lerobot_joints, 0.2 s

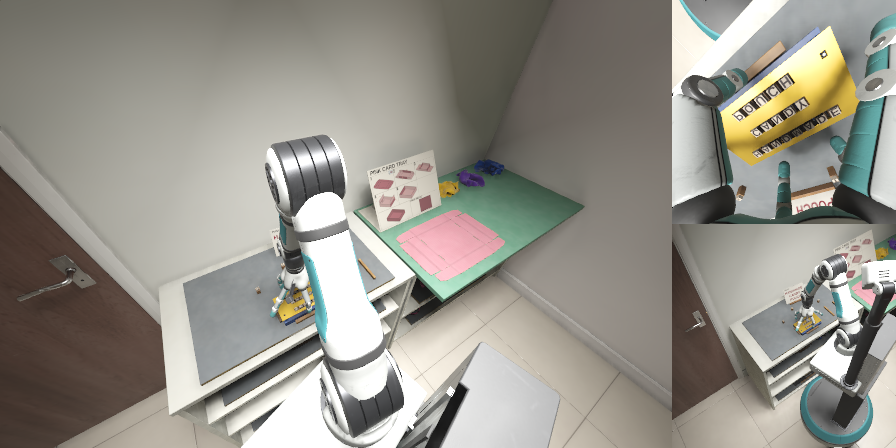R joints 21 28 127 0 25 -6, 439 -145 60, 0 0 -100, 96 -27 0, 132, tips 0 -75 146, 113 -37 129, 43 59 147, -43 60 147, -112 -36 130. Torso joints 721. Base. Camera 0 126 854, 51 -53 -67, -72 -69 0
{"j1.pos": 21.0, "j2.pos": 27.8, "j3.pos": 127.3, "j4.pos": 0.1, "j5.pos": 24.8, "j6.pos": -5.6, "grip.pos": 83, "thumb_x.pos": 0.0, "thumb_y.pos": -74.5, "thumb_z.pos": 146.3, "index_x.pos": 112.7, "index_y.pos": -36.5, "index_z.pos": 129.1, "middle_x.pos": 43.3, "middle_y.pos": 59.5, "middle_z.pos": 146.8, "ring_x.pos": -42.9, "ring_y.pos": 59.6, "ring_z.pos": 146.6, "little_x.pos": -112.0, "little_y.pos": -36.4, "little_z.pos": 129.6, "t1.pos": 721.3, "forward.pos": 0.0, "left.pos": 0.0, "turn_left.pos": 0.0}

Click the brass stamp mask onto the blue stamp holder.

{"j1.pos": 21.0, "j2.pos": 27.6, "j3.pos": 127.4, "j4.pos": 0.1, "j5.pos": 24.9, "j6.pos": -5.6, "grip.pos": 84, "thumb_x.pos": 0.0, "thumb_y.pos": -74.5, "thumb_z.pos": 145.9, "index_x.pos": 112.8, "index_y.pos": -36.4, "index_z.pos": 129.1, "middle_x.pos": 43.7, "middle_y.pos": 59.8, "middle_z.pos": 146.7, "ring_x.pos": -43.2, "ring_y.pos": 59.9, "ring_z.pos": 146.5, "little_x.pos": -112.4, "little_y.pos": -36.7, "little_z.pos": 129.1, "t1.pos": 721.4, "forward.pos": 0.0, "left.pos": 0.1, "turn_left.pos": 0.0}
